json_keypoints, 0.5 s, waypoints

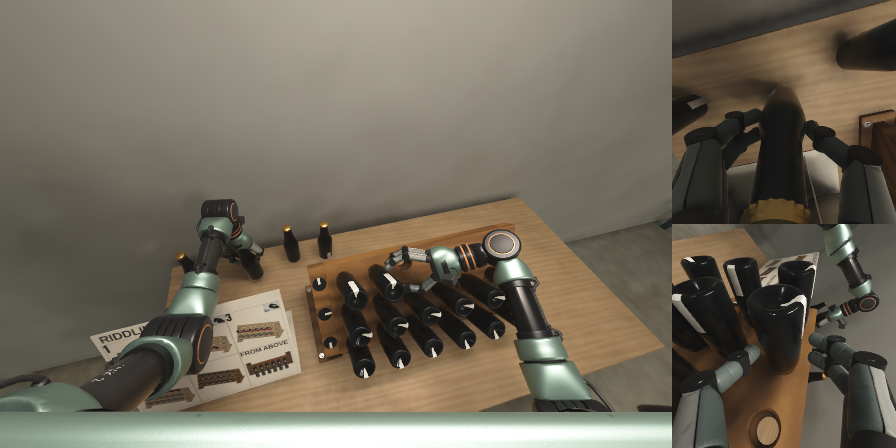R 418 -147 290, -4 88 -47, 51 42 75, 53, tips 0 -36 145, 12 35 147, -12 35 147. L 557 293 136, 1 -2 -100, -3 -100 2, 44, tips 0 30 145, 12 -31 147, -12 -31 147. Base. Head 0 52. Camera 132 2 861, 62 0 -79, 0 -100 0
{"right": {"points": [422.9, -253.4, 346.0, 399.0, -162.9, 262.4, 436.3, -132.0, 317.2], "thumb": [0.0, -35.6, 145.3], "index": [11.5, 34.8, 146.9], "middle": [-11.5, 34.7, 146.6]}, "left": {"points": [556.7, 295.7, 255.5, 556.5, 261.0, 136.2, 558.4, 325.1, 134.9], "thumb": [0.0, 30.2, 145.2], "index": [11.5, -31.4, 146.6], "middle": [-11.5, -30.7, 146.5]}, "base": [0.0, 0.0, 0.000], "head": [0.000, 0.900]}

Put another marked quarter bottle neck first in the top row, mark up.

{"right": {"points": [455.1, -278.6, 388.2, 423.6, -177.0, 315.7, 503.0, -162.0, 362.5], "thumb": [0.0, -45.6, 145.3], "index": [11.5, 44.8, 146.9], "middle": [-11.5, 44.7, 146.6]}, "left": {"points": [541.4, 255.1, 333.2, 548.1, 188.2, 230.8, 569.4, 230.2, 216.6], "thumb": [0.0, -3.1, 131.5], "index": [11.5, -3.5, 137.6], "middle": [-11.5, -3.8, 137.6]}, "base": [0.1, 0.0, 0.000], "head": [-0.002, 0.900]}
